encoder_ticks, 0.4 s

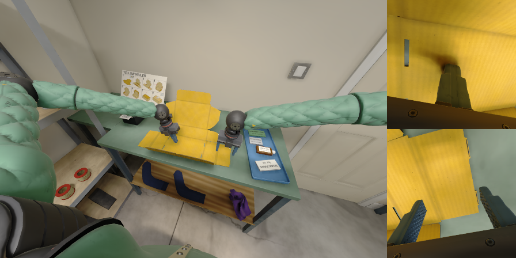R joints 99 30 -115 119 -93 65 -92, 612 -7 895, 0 6 -100, 0 -100 -6, 76. L joints 101 64 -123 119 95 -53 48, 637 297 855, 0 -31 -95, -1 -95 31, 0. Torso joints 677. Base. Head 17 41. Camera 141 27 1444, 71 22 -67, 29 -96 0
3179,2389,742,3406,990,2788,1006,76,3197,2773,643,3398,3130,1450,2593,0,677,0,0,2048,2243,2518

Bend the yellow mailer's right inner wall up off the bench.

3149,2381,731,3375,968,2775,974,76,3185,2766,640,3389,3126,1457,2591,0,677,0,0,2048,2244,2518
